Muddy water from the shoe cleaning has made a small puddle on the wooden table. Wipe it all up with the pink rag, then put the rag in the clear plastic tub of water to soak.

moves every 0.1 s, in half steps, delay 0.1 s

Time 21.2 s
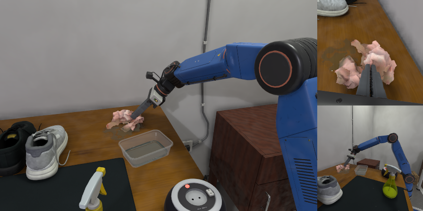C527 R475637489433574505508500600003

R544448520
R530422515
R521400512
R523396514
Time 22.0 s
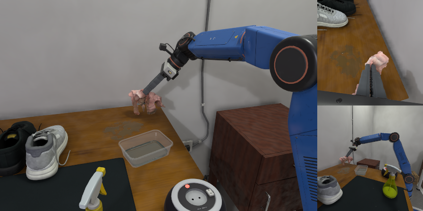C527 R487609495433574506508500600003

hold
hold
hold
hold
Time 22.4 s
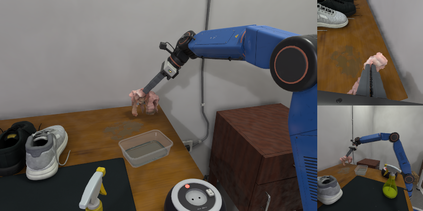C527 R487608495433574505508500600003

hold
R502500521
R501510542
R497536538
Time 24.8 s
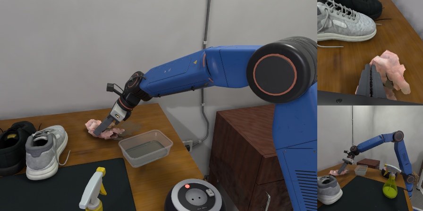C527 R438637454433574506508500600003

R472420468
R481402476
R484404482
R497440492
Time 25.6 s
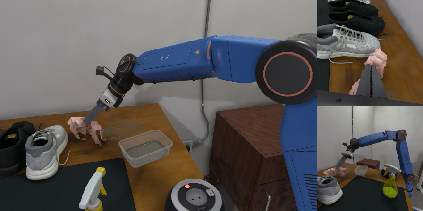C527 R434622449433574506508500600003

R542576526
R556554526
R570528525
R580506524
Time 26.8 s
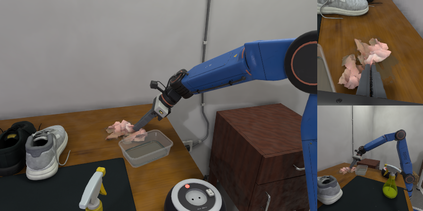C527 R480638465433574505508500600003

R583494524
R581490522
R577478521
R561450517
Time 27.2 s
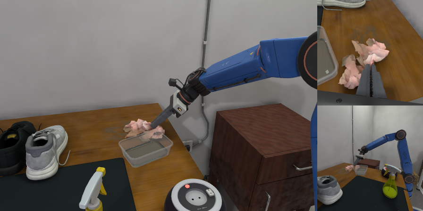C527 R498636470433574505508500600003

R543420510
R531402508
R527400506
R523416505
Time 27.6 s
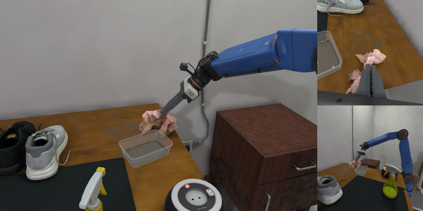C527 R507620472433574506508500600003

R516440504
R507468501
R504486498
hold
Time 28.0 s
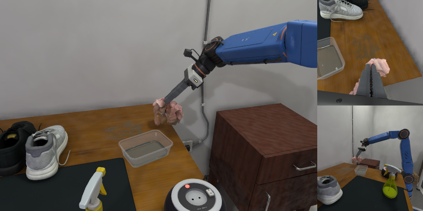C527 R509609473433574505508500600003

hold
hold
hold
hold
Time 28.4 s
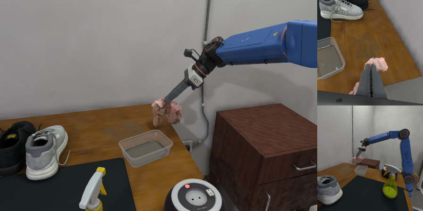C527 R510610473433574505508500600003

R498496476
R495498451
R490512444
R488536452
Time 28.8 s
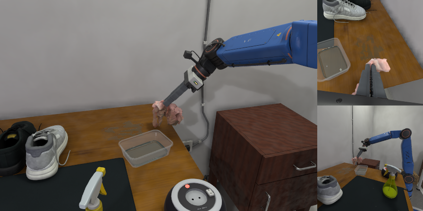C527 R508610466433574506508500600003

R484566476
R479588499
R476596510
R475584515
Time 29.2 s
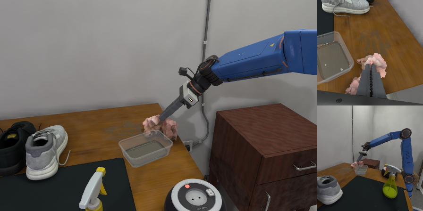C527 R504627463433574505508500600003

R461558524
R443534531
R432512537
R429500540
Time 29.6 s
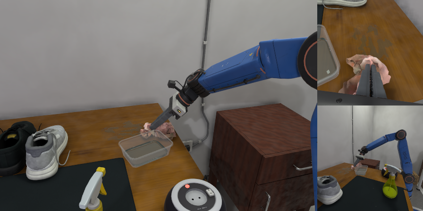C527 R493639469433574505508500600003

R426494540
R426494540
R426494540
R427494541
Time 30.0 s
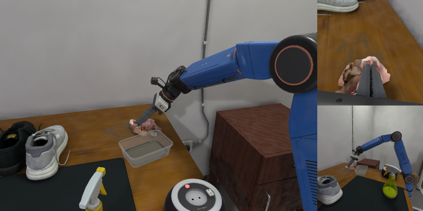C527 R477639478434575505508500600003

R426494540
R426496540
R426496540
R427492538
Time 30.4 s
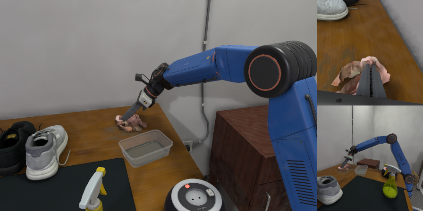C527 R461639487434575505508500600003

R434476537
R441456532
R457428525
R471408516
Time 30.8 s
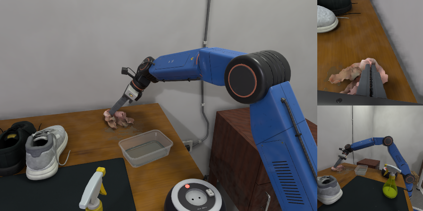C527 R447633495434575505508500600003

R478394509
R479398502
R481426474
R483456442
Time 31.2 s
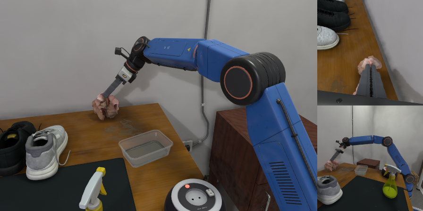C527 R441613496434575505508500600003

R485476414
R485488397
R483494390
R483496390
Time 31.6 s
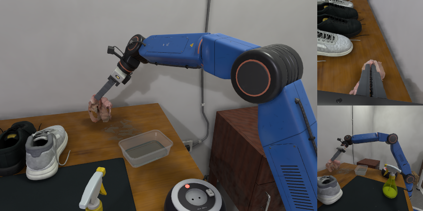C527 R437609477433574506508500600003

R486496393
R489500398
R496520427
R503546459
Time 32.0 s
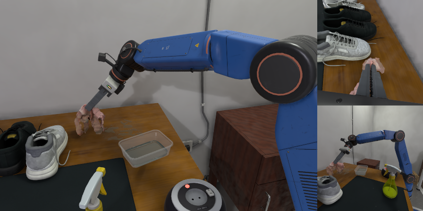C527 R433610455433574506508499600003

R511574491
R516590510
R522592521
R527580526
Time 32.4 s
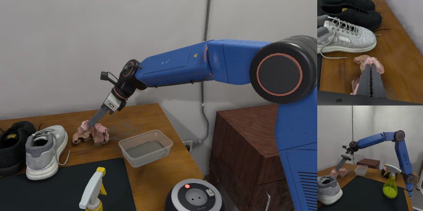C527 R436628454433574505508500600003

R539550537
R552524550
R559504560
R561498561
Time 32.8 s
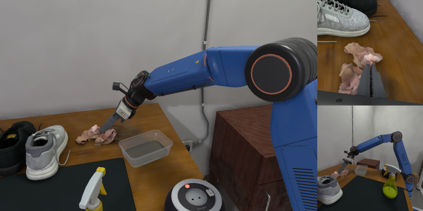C527 R445639463433574505508500600003

R561496561
R561494561
R562496562
R562496562
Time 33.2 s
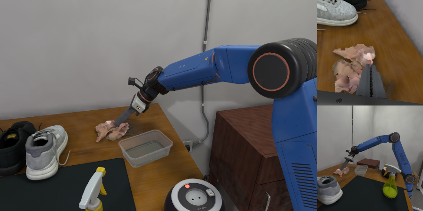C527 R458639477433574505508500600003

R561496561
R561494561
R561496561
R559494562
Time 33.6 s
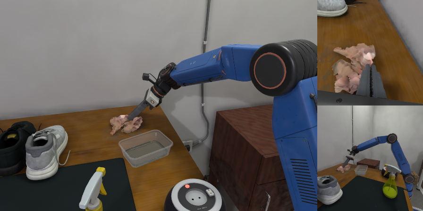C527 R471639490433574505508500600003

R559486560
R555472555
R542444540
R529418528
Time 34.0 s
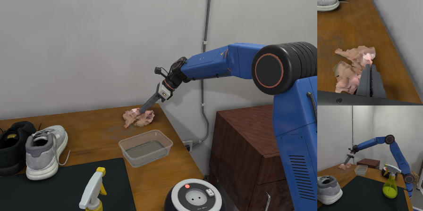C527 R484635502433574505508500600003

R520398519
R519398518
R517414514
R513438510
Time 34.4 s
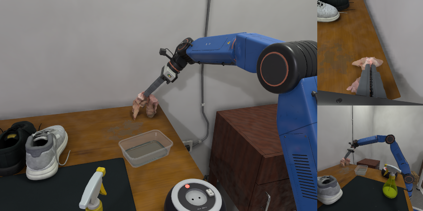C527 R488615507433574506508500600003

R506466506
hold
R501494499
hold
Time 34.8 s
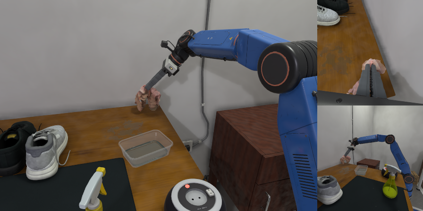C527 R489610508433574505508500600003

hold
R501496499
hold
hold
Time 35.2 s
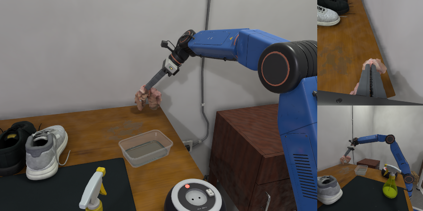C527 R489610508433574505508500600003

hold
R496516493
R488542486
R481568476
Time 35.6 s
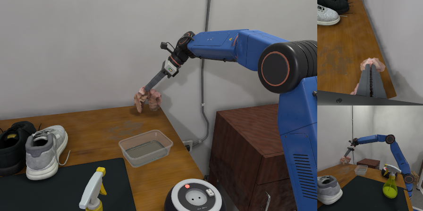C527 R488613507433574505508500600003

R475582471
R468574464
R464554457
R455526446
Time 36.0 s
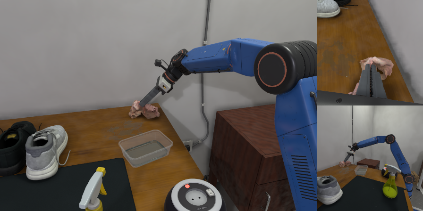C527 R481629500433574505508500600003

R451506439
R448498436
R446496438
R446494438
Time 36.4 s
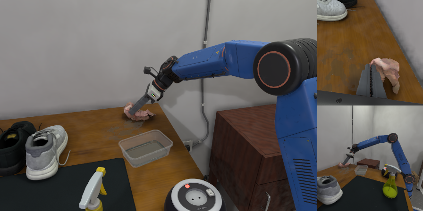C527 R470632488433574506508500600003

R448494436
R448496436
R446494438
R446494438
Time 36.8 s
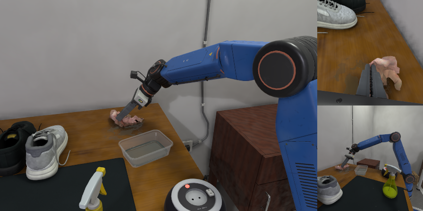C527 R457632474433574506508500600003

R446494438
R445494436
R446494435
R449486437
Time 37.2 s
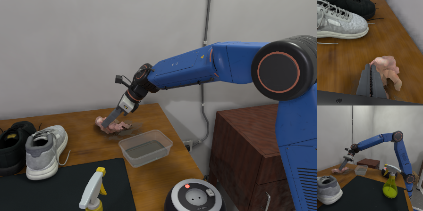C527 R445632461433574506508500600003

R452474443
R461446454
R471420464
R481414474
